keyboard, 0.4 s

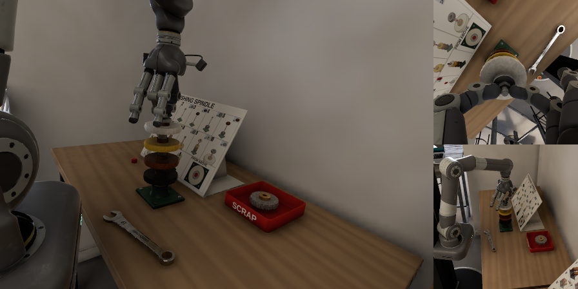R -130 128 668, -1 100 -7, -23 -7 -97, 13, tips 0 -21 158, 30 99 175, 0 15 159, -30 98 175. Camera 374, 3 28 96, 99 -11 0

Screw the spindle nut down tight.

> d1 q35 z10 thumb 0 -6 0 middle 0 5 0
